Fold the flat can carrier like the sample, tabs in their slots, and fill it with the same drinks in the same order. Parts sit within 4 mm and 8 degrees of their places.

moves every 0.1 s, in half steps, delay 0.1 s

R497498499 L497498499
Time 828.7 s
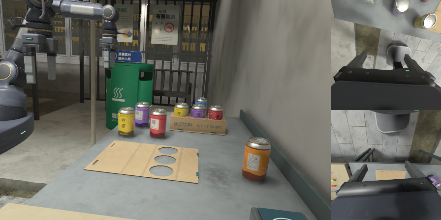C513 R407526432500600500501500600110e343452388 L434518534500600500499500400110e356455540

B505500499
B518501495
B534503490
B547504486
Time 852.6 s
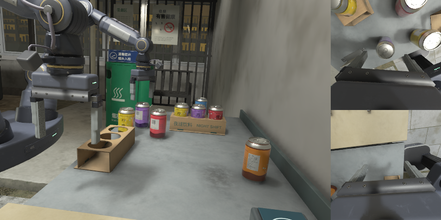C513 R451547365500600500401500515106e378459374 L474551520500600500437500422106e404460537

L498500501500500500471
L499516503
L500534504
L498554505
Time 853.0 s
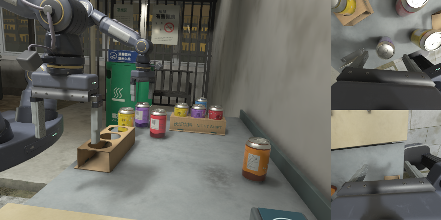C513 R451547365500600500401500515106e378459374 L474553521500600500437500422094e405460537

L499562503
L498556501
L498540501
L498520501
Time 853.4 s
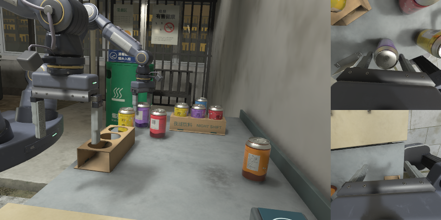C513 R451547365500600500401500515106e378459374 L474565521500600500437500422077e410463537

hold
L498498501
hold
L498498501499500498481
hold
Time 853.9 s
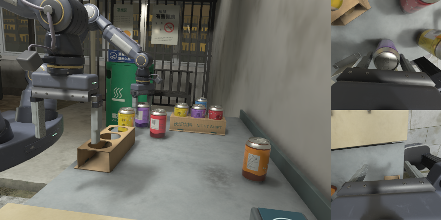C513 R451547365500600500401500515106e378459374 L474567521500600500437500422077e411464537

hold
hold
hold
hold
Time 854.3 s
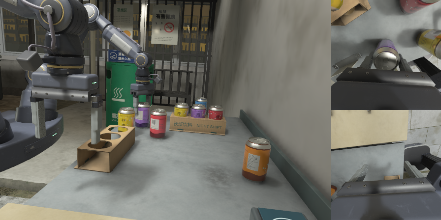C513 R451547365500600500401500515106e378459374 L474567521501600500437500422065e411464537

L498494501
L498476501
L497450499500500500504
L498418496
L497396490
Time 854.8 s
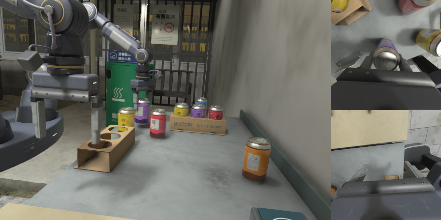C513 R451547365500600500401500515106e378459374 L474560521500600500437500422065e408463537

L493386474500502500500
L488396456500506500500
L484416431500508500500
L478438412500510500500
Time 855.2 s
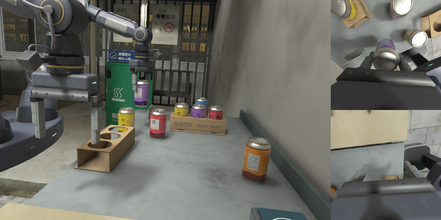C513 R451547365500600500401500515106e378459374 L473538514500600500435500424065e401458536

L474462396500512500500
L473480390500514500500
L473494390498514501500
L473498388498514501500
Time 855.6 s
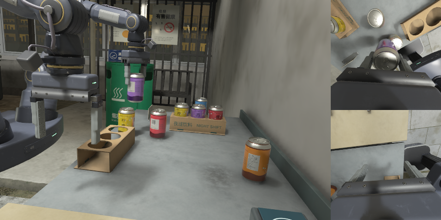C513 R451547365500600500401500515106e378459374 L468532492500600501429500430065e400456531

L473498390499514498500
L472496386499514498500
L473496388500514500500
L473500388498514501500
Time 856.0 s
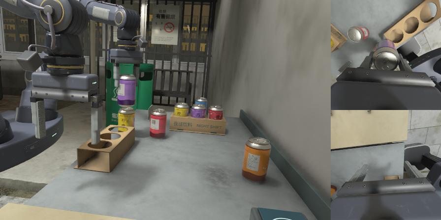C513 R451547365500600500401500515106e378459374 L462532469500600500422500437065e405457522

L473508390498514501500
L474516396499512498500
L476536407499510498500
L480552424500508500500
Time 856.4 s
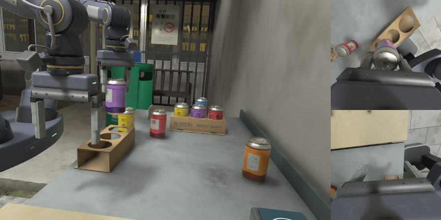C513 R451547365500600500401500515106e378459374 L457535446500600500416500445065e411460509

L488554456498506501500
L494542485
L496524502
hold
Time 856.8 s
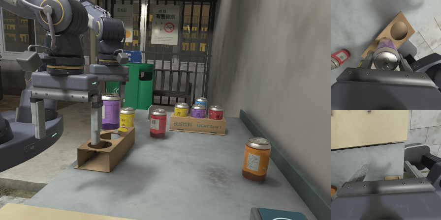C513 R451547365500600500401500515106e378459374 L455546437500600500415500448065e415463501

L499496503
hold
L499498503
L504510503
L505524502
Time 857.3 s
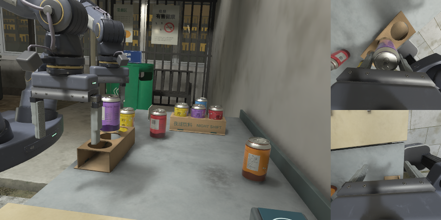C513 R451547365500600500401500515106e378459374 L455546437500600500415500448065e415464501

L504530503
L501530502
L499530503
L496536502
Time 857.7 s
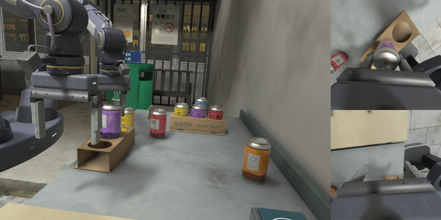C513 R451547365500600500401500515106e378459374 L457553437500600500415500448065e417465500

L496542502
L497548504
L499542503
L498532501
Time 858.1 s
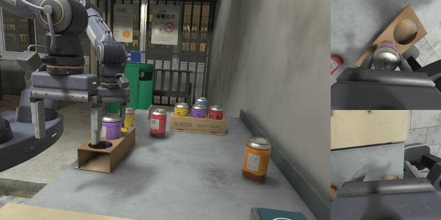C513 R451547365500600500401500515106e378459374 L456563437500600500415500448065e420468498

L498516501
hold
hold
hold
L499496503
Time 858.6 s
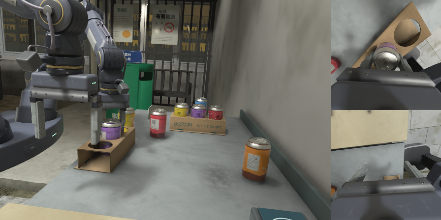C513 R451547365500600500401500515106e378459374 L456566437500600499415500448065e421469497

hold
hold
hold
L498500501499500498540
hold
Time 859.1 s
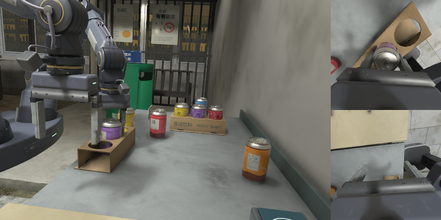C513 R451547365500600500401500515106e378459374 L456566437500600500415500448065e421469497

hold
L498498501
hold
hold
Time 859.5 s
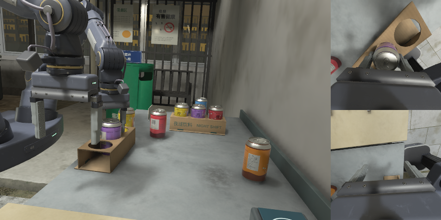C513 R451547365500600500401500515106e378459374 L456566437501600499415500448076e421469497

hold
hold
hold
L499486503
L499470503501500502500
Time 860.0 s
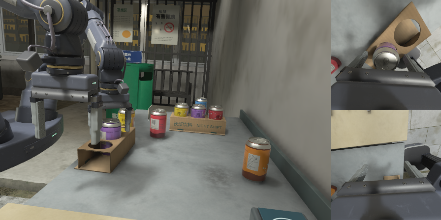C513 R451547365500600500401500515106e378459374 L456566437501600499415500448105e421469497

L498442505
L498418510
L501408527
L501416549
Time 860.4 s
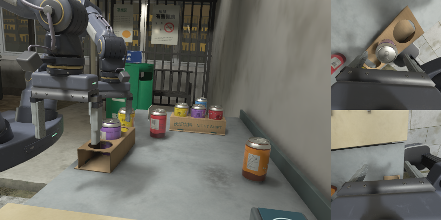C513 R451547365500600500401500515106e378459374 L457555438500600500415500448105e418466500

L505438574
L507460596
L509482606
L509494606
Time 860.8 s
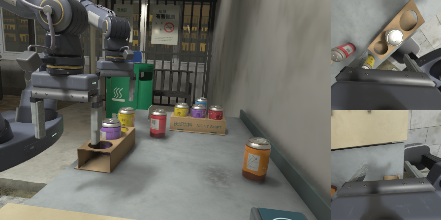C513 R451547365500600500401500515106e378459374 L457542449500600499415500448105e411460511

L509502606
L507506603
L507518596
L506536585
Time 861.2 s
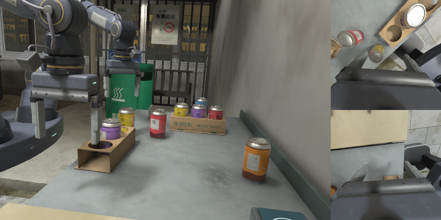C513 R451547365500600500401500515106e378459374 L460541474500600499415499448105e405457524

L503544557
L501540527
L499526507
hold
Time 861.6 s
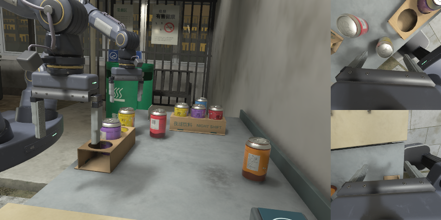C513 R451547365500600500401500515106e378459374 L461550486500600499415499448105e404458529

hold
hold
L497516504500500500472
L499534507
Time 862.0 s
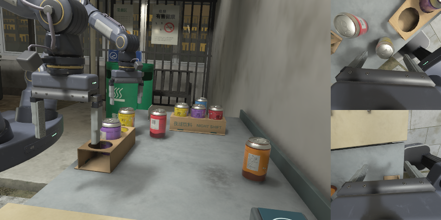C513 R451547365500600500401500515106e378459374 L461551486500600500415500448105e405458529

L499556507
L500564504
L499556503
L498538501
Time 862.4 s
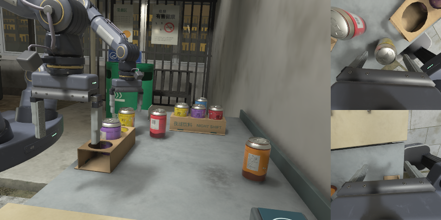C513 R451547365500600500401500515106e378459374 L461561487499600500415499448096e409460527

L498518501
hold
hold
L498498501499500498481
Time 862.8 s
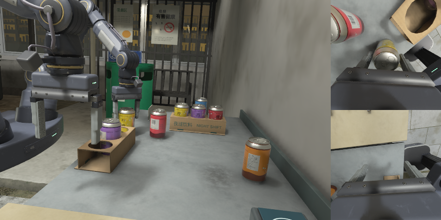C513 R451547365500600500401500515106e378459374 L461567487500600500415499448077e412462527

hold
hold
hold
hold
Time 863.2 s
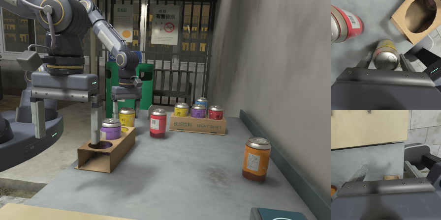C513 R451547365500600500401500515106e378459374 L461567487500600499415500448072e411462527

hold
L498496501
L498482501
L497462499500500500504
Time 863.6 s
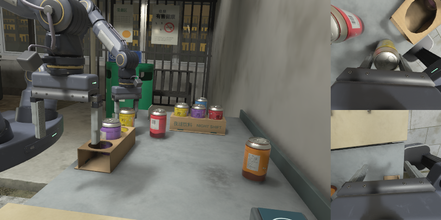C513 R451547365500600500401500515106e378459374 L461566487500600500415500448065e411462527

L498436496
L497416490
L497414468
L494430442
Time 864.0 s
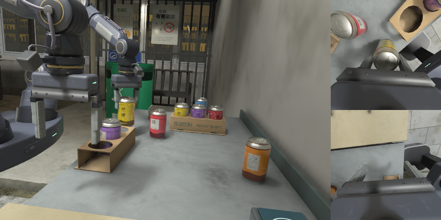C513 R451547365500600500401500515106e378459374 L461553486500600500415500448065e406459528

L492460421
L491482410
L492496412
L492498421
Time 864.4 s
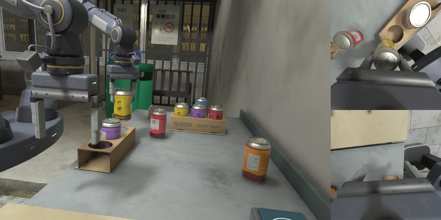C513 R451547365500600500401500515106e378459374 L460546469500600500415500448065e407458522

L493498440
L495496460
L497496481
hold
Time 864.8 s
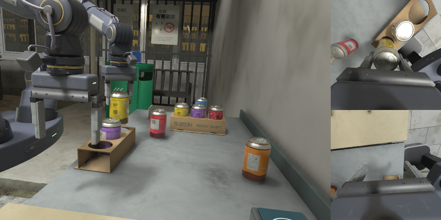C513 R451547365500600500401500515106e378459374 L459546457500600500415500448065e411460514

hold
hold
L500510496
L502524490
L503530492
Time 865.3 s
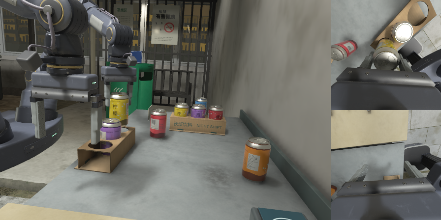C513 R451547365500600500401500515106e378459374 L459548456500600500415500448065e412460513

L499530498
L498532501
L496536502
L499544503
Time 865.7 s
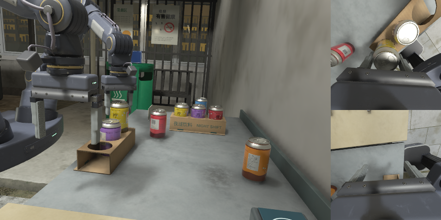C513 R451547365500600500401500515106e378459374 L460555455500600500415500448065e415462511

L499546503
L498542501
L496534502
L496516502
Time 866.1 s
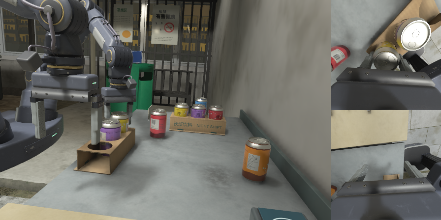C513 R451547365500600500401500515106e378459374 L460565455500600500415500448065e418465508

L499504503
hold
hold
L498496501
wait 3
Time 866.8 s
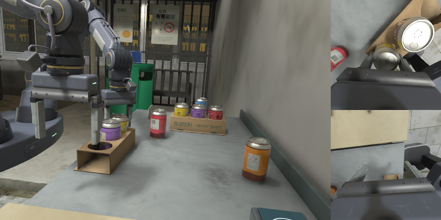C513 R451547365500600500401500515106e378459374 L459566455500600500415500448065e419466508

L499498503500500500540
L499498503500500500540
L499498503500500500540
L498500501500500500540
L498500501500500500533
hold
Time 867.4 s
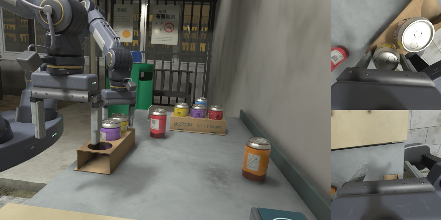C513 R451547365500600500401500515106e378459374 L460566455500600500415500448088e419466508

hold
hold
L497492504
L497476504
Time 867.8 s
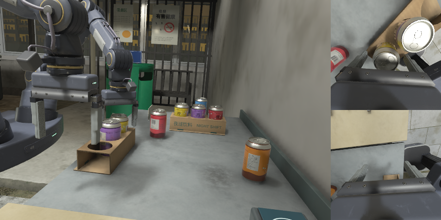C513 R451547365500600500401500515106e378459374 L460566455500600500415500448106e419466508

L499454503
L502430504
L508414511500498500500
L524410524500492500500
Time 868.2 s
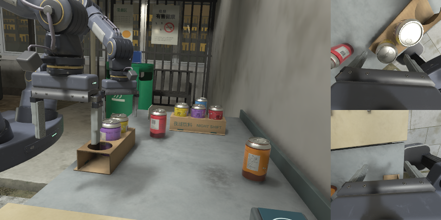C513 R451547365500600500401500515106e378459374 L460555455500600500415500448106e416463510

L539426540500488500500
L558450558500482500500
L568472568500478500500
L570490569500478500500
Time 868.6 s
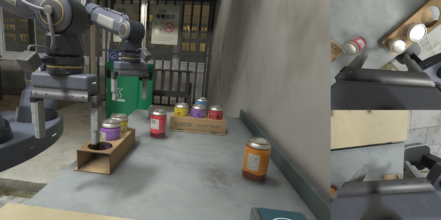C513 R451547365500600500401500515106e378459374 L470541464500600499421500439106e413461515

L574498572500478500500
L572506573502478499500
L569514567501480497500
L558530558500482500500
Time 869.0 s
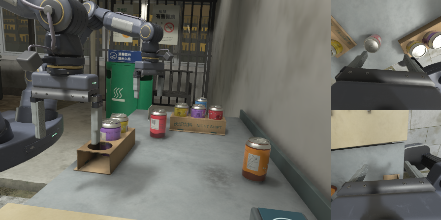C513 R451547365500600500401500515106e378459374 L485542479500600500431500427106e418465518

L544540545500486500500
L521540523
L507532510501498497500
hold
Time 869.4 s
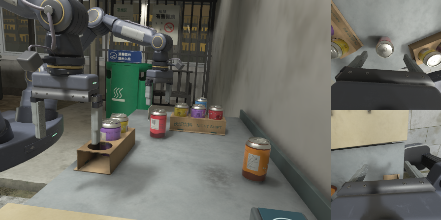C513 R451547365500600500401500515106e378459374 L493550487500600500437500422106e424470519

L498504501
hold
hold
L499514503500500500471
L497534504
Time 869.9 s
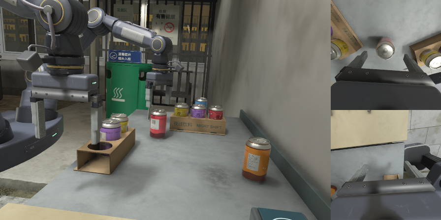C513 R451547365500600500401500515106e378459374 L494551487500600500437500422106e425471519

L498556505
L499564503
L498556501
L498538501
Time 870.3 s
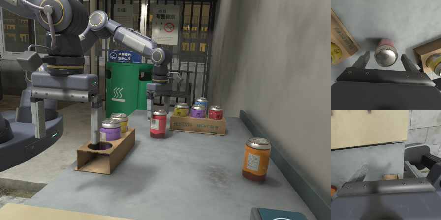C513 R451547365500600500401500515106e378459374 L494563487500600500437500422084e428474518

L498518501
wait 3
L498498501500500500481
hold
hold
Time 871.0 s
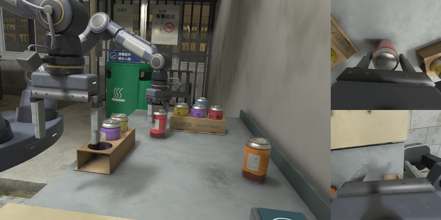C513 R451547365500600500401500515106e378459374 L494567487500600500437500422077e429475518

hold
hold
hold
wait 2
L498486501500500500504
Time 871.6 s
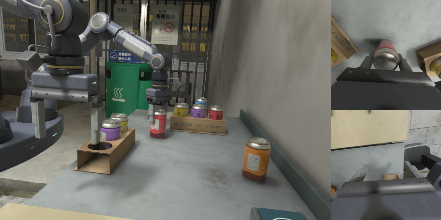C513 R451547365500600500401500515106e378459374 L494567487500600500437500422065e429475518

L498466501
L498434501
L498402501
L498388501
